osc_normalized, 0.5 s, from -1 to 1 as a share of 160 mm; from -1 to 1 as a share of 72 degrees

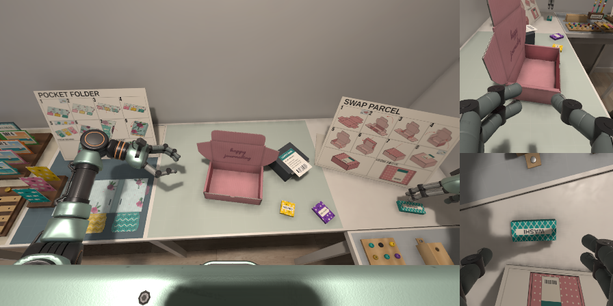R 366 -692 903, 1 -1 -100, 14 99 -1, 105, tips 0 -61 146, 12 61 147, -12 60 147. L 465 195 969, 0 -88 -47, -100 1 0, 34, tips 0 26 145, 12 -25 147, -12 -25 147. Base. Head 0 56. Camera 123 1 1545, 56 0 -83, 0 -100 0

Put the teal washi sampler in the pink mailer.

[0.004, -0.014, -0.014, 0.002, 0.001, 0.000, -0.66, 0.000, 0.000, 0.000, 0.000, 0.000, 0.000, 0.000, 0.000, 0.000, 0.009, -0.017, -0.001, 0.000, 0.000, 0.000, 0.47, 0.000, 0.000, 0.000, 0.000, 0.000, 0.000, 0.000, 0.000, 0.000, 0.000, 0.001, 0.000, 0.000, 0.000]
